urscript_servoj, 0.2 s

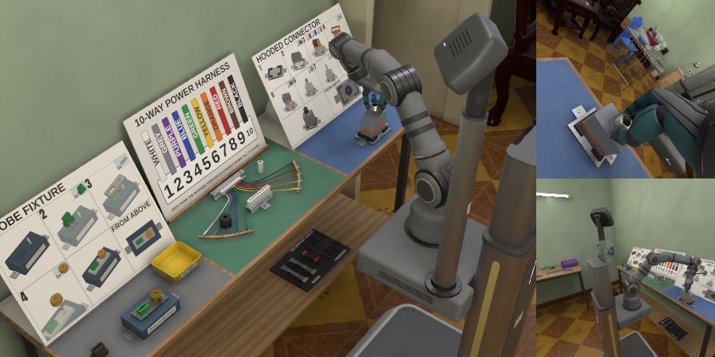R joints 15 35 -13 71 -16 104 140, 401 -228 98, 0 0 -100, -98 -21 0, 15, tips 12 20 104, 12 59 105, 6 38 53. Torso joints 416. Base. Camera -548 1381 1372, 50 -58 -64, -77 -63 -2
servoj([0.2591, 0.6027, -0.2320, 1.2466, -0.2782, 1.8088, 2.4457])
rq_move(207)
set_thumb([0.012, 0.020, 0.104])
set_index([0.012, 0.059, 0.105])
set_middle([0.006, 0.038, 0.053])
set_torso([0.416])
set_base([0.000, 0.000, 0.0000])

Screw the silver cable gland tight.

servoj([0.2524, 0.5871, -0.2275, 1.2684, -0.2993, 1.7890, 2.4175])
rq_move(254)
set_thumb([0.012, 0.023, 0.104])
set_index([0.013, 0.056, 0.105])
